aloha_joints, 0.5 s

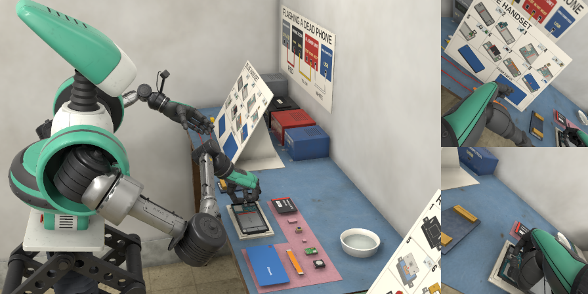R joints 62 14 -73 106 16 -95 74, 477 67 21, 5 1 -100, 100 2 5, 0, tips 17 35 106, 19 54 107, 7 44 68, -10 41 61, -21 40 55. L joints -35 39 57 125 96 -59 50, 392 400 142, 38 -82 -42, -80 -52 30, 96, tips 15 12 123, 21 -106 124, 4 -106 125, -13 -107 122, -28 -104 102. Torso joints 204. Base. Camera 171 -1289 842, 16 90 -42, 98 -19 -4
[-0.610, 0.680, 0.997, 2.175, 1.673, -1.033, 0.869, 1.00, 0.015, 0.012, 0.123, 0.021, -0.106, 0.124, 0.004, -0.106, 0.125, -0.013, -0.107, 0.122, -0.028, -0.104, 0.102, 1.082, 0.251, -1.279, 1.857, 0.276, -1.658, 1.297, 0.00, 0.017, 0.035, 0.106, 0.019, 0.054, 0.107, 0.007, 0.044, 0.068, -0.010, 0.041, 0.061, -0.021, 0.040, 0.055, 0.204, 0.000, 0.000, 0.000]

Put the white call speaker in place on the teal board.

[-0.610, 0.680, 0.997, 2.175, 1.672, -1.033, 0.869, 1.00, 0.015, 0.012, 0.123, 0.021, -0.106, 0.124, 0.004, -0.106, 0.125, -0.013, -0.107, 0.122, -0.028, -0.104, 0.102, 1.064, 0.255, -1.264, 1.854, 0.266, -1.657, 1.334, 0.00, 0.018, 0.036, 0.105, 0.019, 0.053, 0.107, 0.007, 0.044, 0.069, -0.010, 0.041, 0.062, -0.021, 0.040, 0.056, 0.204, 0.000, 0.000, 0.000]
